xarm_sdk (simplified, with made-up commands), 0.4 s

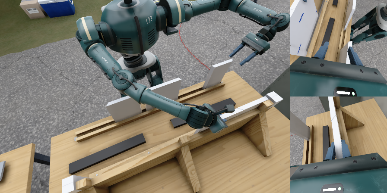R 579 200 241, 0 76 -65, 100 0 0, 19. L 354 447 308, 1 -71 -70, -100 0 -1, 62. Base. Camera 716 -162 803, -56 14 -82, 36 93 -8
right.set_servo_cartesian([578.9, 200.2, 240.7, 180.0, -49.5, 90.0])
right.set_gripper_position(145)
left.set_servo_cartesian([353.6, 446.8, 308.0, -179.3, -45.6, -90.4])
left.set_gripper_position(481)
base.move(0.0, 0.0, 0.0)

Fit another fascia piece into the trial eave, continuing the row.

right.set_servo_cartesian([579.4, 200.8, 236.6, 179.8, -49.5, 90.1])
right.set_gripper_position(301)
left.set_servo_cartesian([354.6, 447.3, 307.5, -179.4, -45.6, -90.4])
